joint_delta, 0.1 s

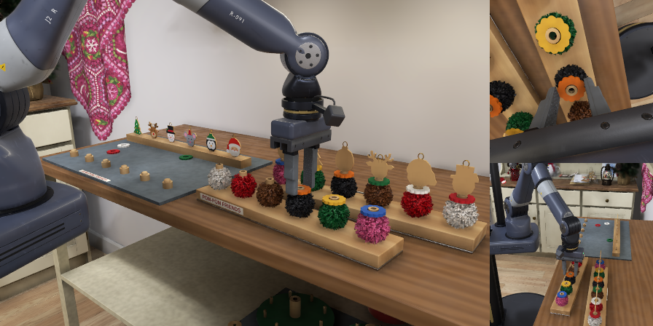R joints 61 48 75 0 58 -132, 312 -450 86, 0 1 -100, -94 33 1, 38. Torso joints 518. Base. Camera -386 -686 348, 86 42 -29, 43 -90 -3

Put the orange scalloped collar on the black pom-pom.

R500500500500499500495 B500500500
